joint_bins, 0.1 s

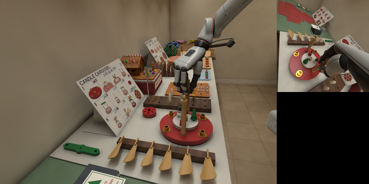R joints 58 12 120 34 63 -132, 419 -295 161, 4 2 -100, 91 41 4, 7, tips 22 53 176, 33 81 178, 9 82 178, -14 61 80, -31 59 72. Torso joints 536. Base. Camera 624 395 485, 3 -91 -41, -100 1 -10

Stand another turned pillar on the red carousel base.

128 128 129 129 127 128 0 128 128 128 128 128 128 128 128 128 128 128 128 128 128 128 128 128 128 128
